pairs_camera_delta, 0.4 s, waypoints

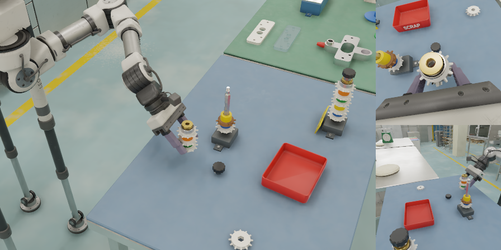R -1 48 1249, 59 77 27, -46 58 -67, 58. Camera 936, 0 -75 -66

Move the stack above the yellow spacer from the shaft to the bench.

position x=-8 y=+42 z=+28 grip=-10
